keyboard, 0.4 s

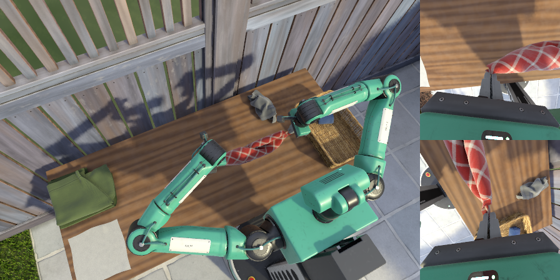R 362 1133 589, -5 99 14, -24 -15 96, 2. L 6 1131 421, -5 99 13, 99 3 15, 2. Base. Camera 2326, 1 90 43, 100 -1 0

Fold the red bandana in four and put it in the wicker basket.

R> d13 f39 s29 k5 e5 l2 L> a9 f39 s39 k5 e8 l1
